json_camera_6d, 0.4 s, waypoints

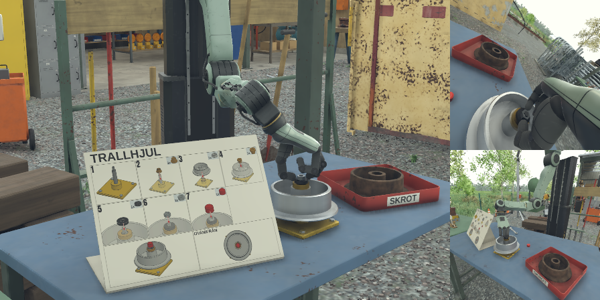R 200 80 1628, 4 97 25, 100 -5 4, 13, tips 22 32 129, 24 77 130, 8 52 86, -13 48 77. Base. Camera 614, 0 -97 -25
{"arm": {"position": [0.200, 0.080, 1.628], "rotation": [-0.050, -0.248, 0.967, 0.998, -0.053, 0.038], "gripper": 0.013, "thumb": [0.022, 0.032, 0.129], "index": [0.024, 0.077, 0.130], "middle": [0.008, 0.052, 0.086], "ring": [-0.013, 0.048, 0.077]}, "base": [0.000, 0.000, 0.000]}

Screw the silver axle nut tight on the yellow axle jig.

{"arm": {"position": [0.201, 0.080, 1.629], "rotation": [-0.052, -0.251, 0.967, 0.998, -0.046, 0.042], "gripper": 0.012, "thumb": [0.022, 0.034, 0.128], "index": [0.024, 0.075, 0.131], "middle": [0.008, 0.053, 0.089], "ring": [-0.013, 0.048, 0.080]}, "base": [0.000, 0.000, 0.000]}
